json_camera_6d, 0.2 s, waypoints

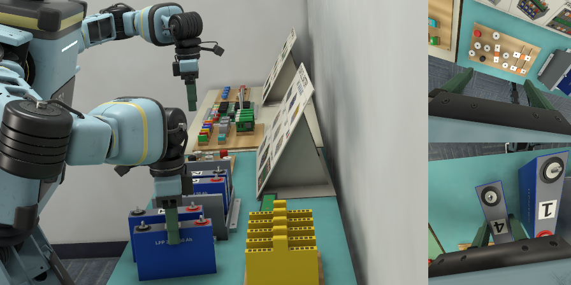R -76 171 1271, 8 96 26, -6 -26 97, 39. L -58 -111 1841, 8 96 27, 1 27 -96, 110. Base. Camera 572, -9 -96 -26
{"right": {"position": [-0.076, 0.171, 1.271], "rotation": [-0.995, 0.095, -0.032, -0.056, -0.256, 0.965], "gripper": 0.039}, "left": {"position": [-0.058, -0.111, 1.841], "rotation": [0.996, -0.085, -0.010, 0.012, 0.265, -0.964], "gripper": 0.110}, "base": [0.000, 0.000, 0.000]}

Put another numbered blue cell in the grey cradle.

{"right": {"position": [-0.080, 0.135, 1.261], "rotation": [-0.993, 0.106, -0.043, -0.070, -0.259, 0.963], "gripper": 0.029}, "left": {"position": [-0.059, -0.111, 1.841], "rotation": [0.996, -0.085, -0.011, 0.012, 0.265, -0.964], "gripper": 0.110}, "base": [-0.001, 0.000, 0.000]}
